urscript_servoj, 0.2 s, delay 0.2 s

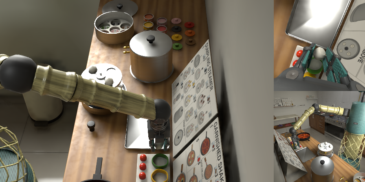R joints 109 40 24 60 -32 -56 -88, 889 -555 64, 4 17 -98, 98 -21 0, 34. Torso joints 743. Camera 621 -1546 1348, 14 70 -70, 97 -24 -5
servoj([1.9054, 0.7032, 0.4273, 1.0534, -0.5611, -0.9713, -1.5363])
rq_move(177)
set_torso([0.743])

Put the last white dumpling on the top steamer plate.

servoj([1.9526, 0.6353, 0.3383, 1.1268, -0.6053, -0.9170, -1.3762])
